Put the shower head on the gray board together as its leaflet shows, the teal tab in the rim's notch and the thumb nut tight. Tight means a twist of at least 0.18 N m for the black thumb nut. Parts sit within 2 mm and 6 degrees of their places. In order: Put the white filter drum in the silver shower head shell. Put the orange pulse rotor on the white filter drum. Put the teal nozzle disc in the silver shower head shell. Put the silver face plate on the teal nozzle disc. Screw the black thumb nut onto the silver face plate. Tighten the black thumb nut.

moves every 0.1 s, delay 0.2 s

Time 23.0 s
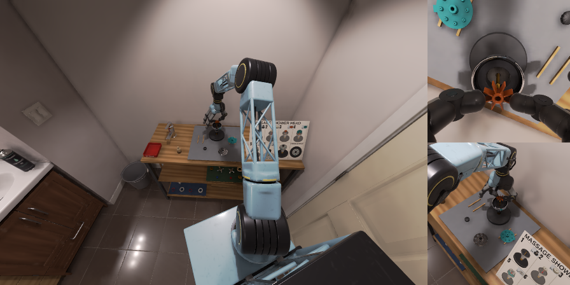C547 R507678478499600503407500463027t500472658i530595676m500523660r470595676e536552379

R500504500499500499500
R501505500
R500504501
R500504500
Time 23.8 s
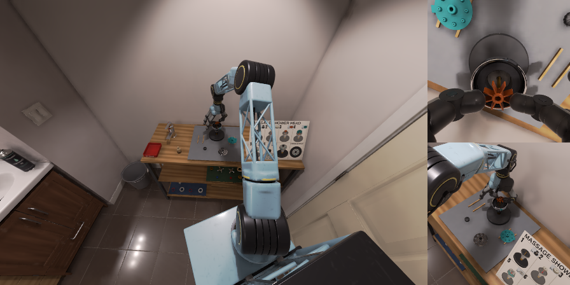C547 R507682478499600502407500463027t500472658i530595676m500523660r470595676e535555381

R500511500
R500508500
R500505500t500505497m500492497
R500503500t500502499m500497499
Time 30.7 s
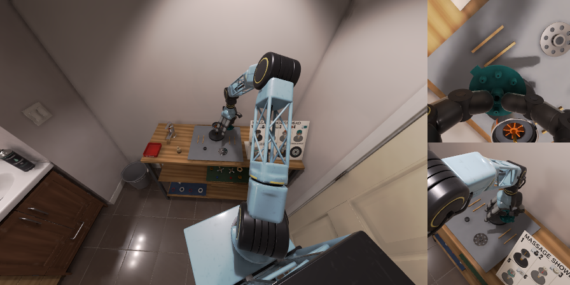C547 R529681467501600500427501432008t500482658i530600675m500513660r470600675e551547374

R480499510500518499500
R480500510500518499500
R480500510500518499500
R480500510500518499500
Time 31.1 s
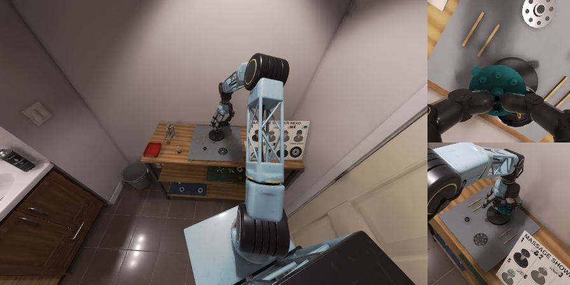C547 R521677471501600499411501454008t500482658i530600675m500513660r470600675e542549376

R481500510500518500500
R482500509500518500500
R486501507500517499500
R489500506500514500500
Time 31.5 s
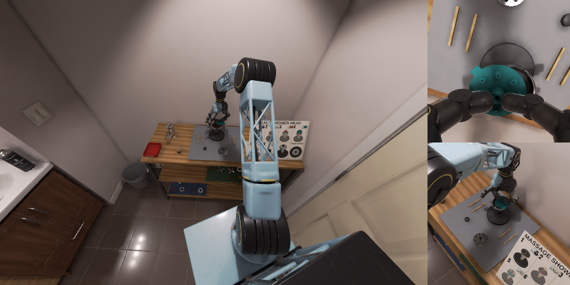C547 R512677476502600498402501480008t500482658i530600675m500513660r470600675e534552379

R494499503500519500500
R498499501501532499500
R499500500501542498500
R499500500501545498500
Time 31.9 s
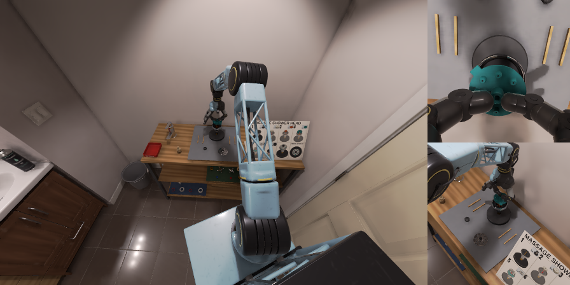C547 R507677478501600497400501507008t500482658i530600675m500513660r470600675e529555380

R501500500501545499500
R501500500500532499500
R500499500500513499500
R500500500500502500500
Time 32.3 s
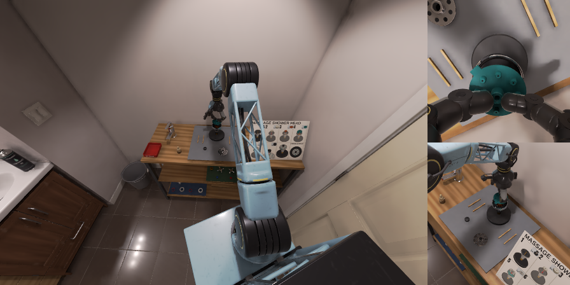C547 R507677479502600497425503566008t500482658i530600675m500513660r470600675e522554379

hold
hold
hold
R499503499
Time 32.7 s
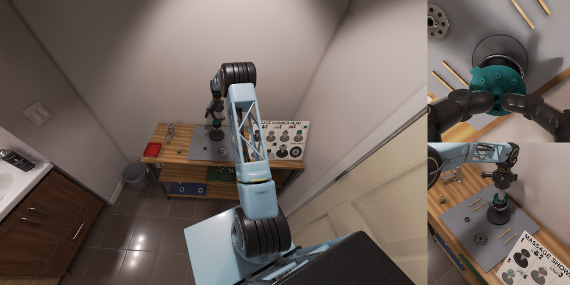C547 R507677479502600497433503574008t500482658i530600675m500513660r470600675e520554379

R499505499
R499506499
R500506500
R500506500500501500500
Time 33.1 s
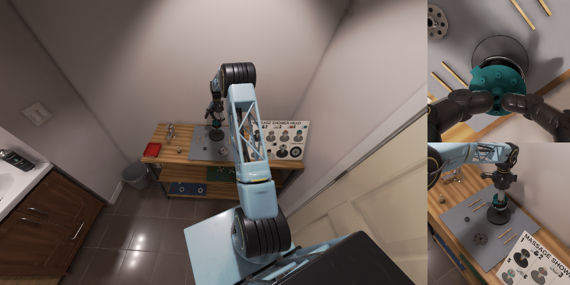C547 R507678478501600497433503574008t500482658i530600675m500513660r470600675e520555379

R500506500
R500508500m500491497
R500510500
R500511500
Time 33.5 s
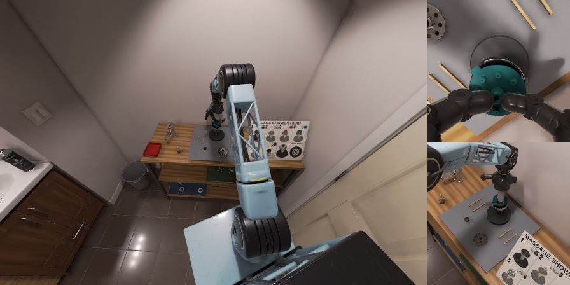C547 R507681478501600497434503575008t500482658i530600675m500513660r470600675e520556380

R500510500
R500507500
R500506500t500505497m500493496
R500504500t500502499m500498499
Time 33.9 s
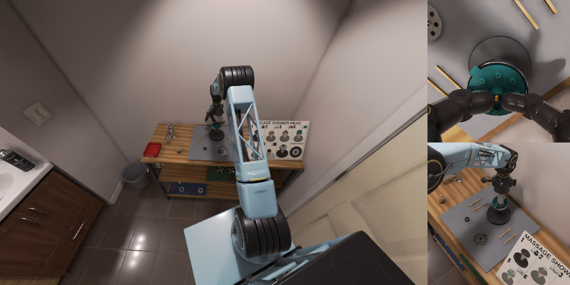C547 R507685478501600497434503575008t500482658i530600675m500513661r470600675e520558382

R500503500t500500499m500500501
Rt500499500m500501501
Rt500499500m500502501
Rt500498500m500502500
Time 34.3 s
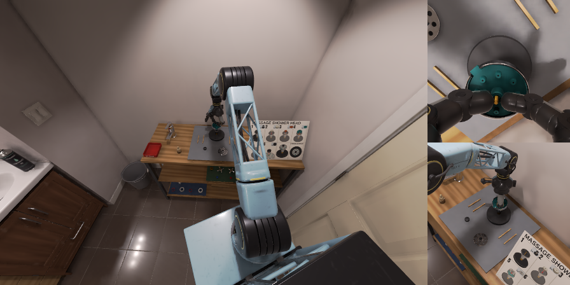C547 R507687478501600497434503575008t500481658i530600675m500513661r470600675e520559382

Rt500496500m500504500
Rt500494500i500508495m500508499r500508495
Rt500496500i500514491m500506499r500514491
Rt500499500i500515490r500515490
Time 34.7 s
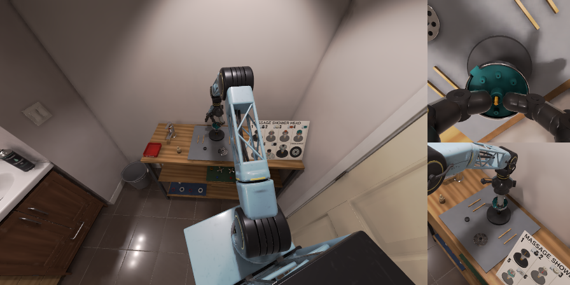C547 R507687478501600497434503575013t500479658i530600675m500516661r470600675e520559382

R500498500t500501500i500515489r500515489
R500492500t500498500i500512491m500503500r500512491
R500484499500499500500t500496500i500509493m500504500r500509493
R502480493500496500500
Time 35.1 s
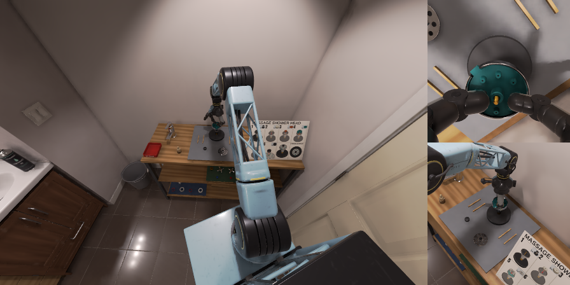C547 R507687478501600497434503575021t500477658i530618663m500521660r470618663e520559382

R504481486500492500500
R506489477501489500500
R508496471501486501500
R510499465500485501500
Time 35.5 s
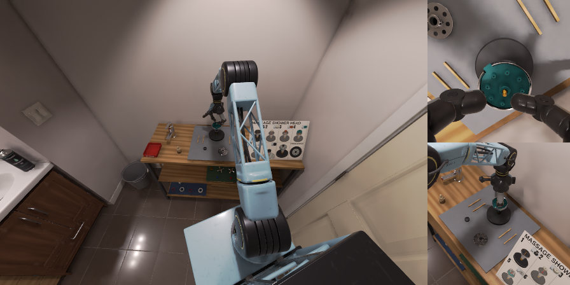C547 R508679474502600498428503569028t500473658i530624657m500524660r470624657e521553378

R510500463500485500500
R510506461500485500500
R510513461500485501500
R511522461499485501500
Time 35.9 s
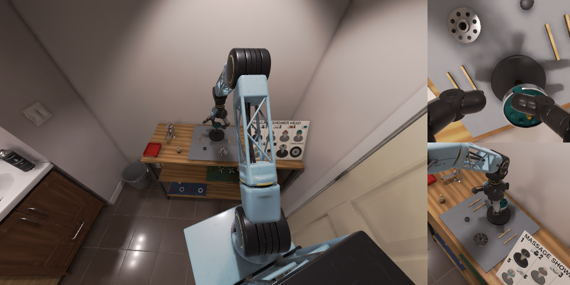C547 R512679459502600500414502551028t500473658i530624657m500525660r470624657e526542370

R511529461499485500500
R509535464500485500500
R509537468500486501500
R508536475500488501500
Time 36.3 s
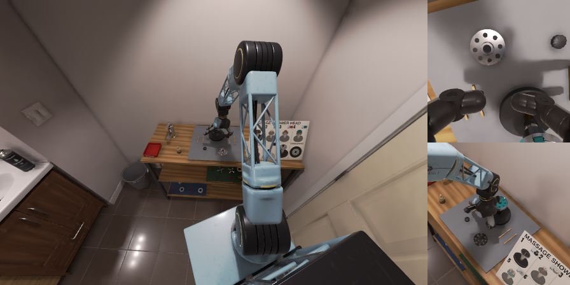C547 R516688444501600499406501533028t500473658i530624657m500525660r470624657e531537366

R505533482500491501500
R502525490500495500500
R501518497
R500509500
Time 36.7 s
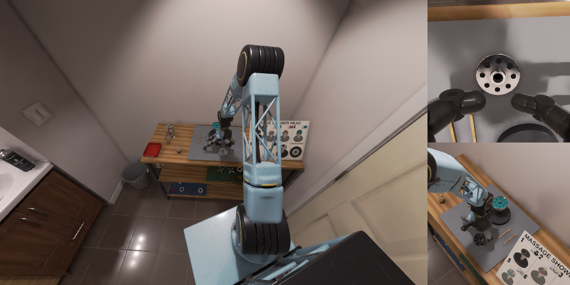C547 R519705433500600500401500514028t500473658i530624657m500525660r470624657e534540369

hold
hold
hold
R499507501
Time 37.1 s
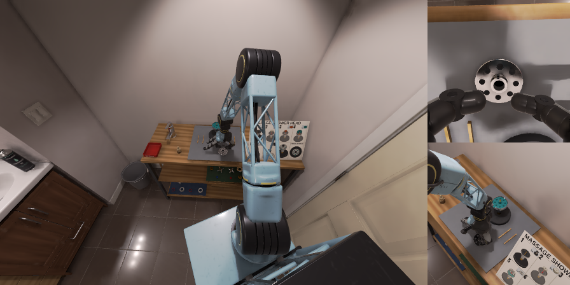C547 R519708432500600500401500514028t500473658i530624657m500525660r470624657e534543371

R499514501
R499517501
R500515501t500504500m500498500
R500512499t500507500m500494500
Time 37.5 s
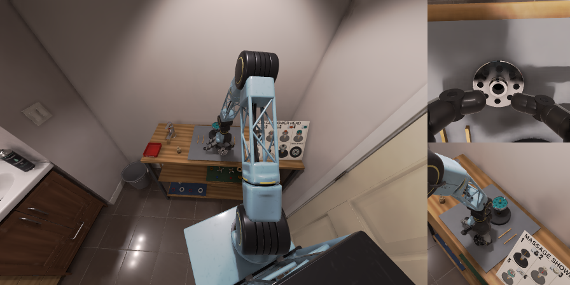C547 R519712433500600500401500514028t500473658i530624657m500525660r470624657e534545373

R500509499m500491500
R500504500m500495500
Rt500503500m500494500
R500501500t500499499m500497498
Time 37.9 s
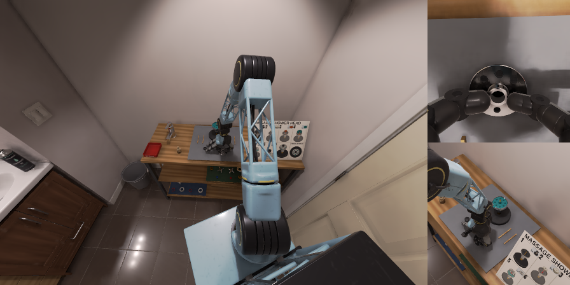C547 R519717433500600500401500514019t500478658i530624657m500520660r470624657e533548376

Rt500501498i500497502m500495497r500497502
Ri500495504r500495504
R501500500t500503499i500495504m500494498r500495504
R501494500i500492506r500492506
R500486501i500492506r500492506
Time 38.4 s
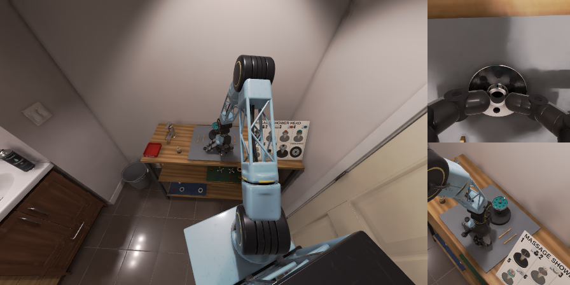C547 R518717433500600500401500514017t500478658i530621660m500518660r470621660e533548376

R498475505t500505498i500492506m500494498r500492506
R497469510500499500500i500492505m500493497r500492505
R497472513t500506497i500493504m500492496r500493504
R497478513t500506497i500493504m500491496r500493504
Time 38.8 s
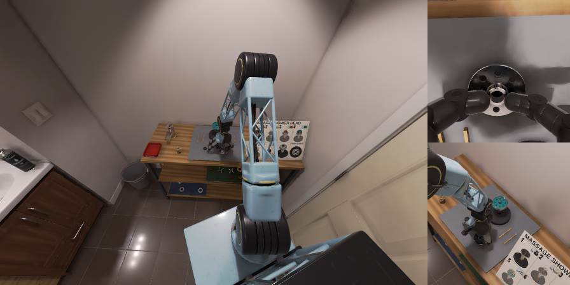C547 R518713433500600500401500514016t500477658i530614666m500517660r470614665e533545373

R498488508i500493504m500490495r500493504
R499495503t500507497i500493504m500489495r500493504
Rt500507496i500492504r500492504
R500500500
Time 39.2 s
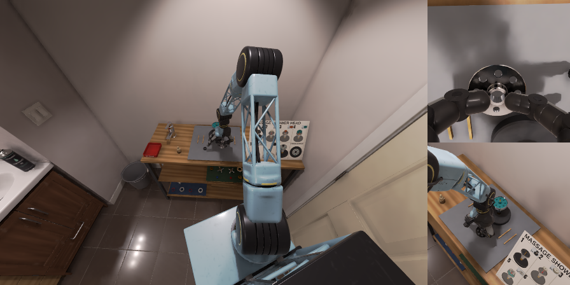C547 R517702438500600500401500513016t500478658i530604671m500517661r470604671e534541370

R500499501
R498492505500499501500i500497501r500497501
R497483512
R495473519500499500500
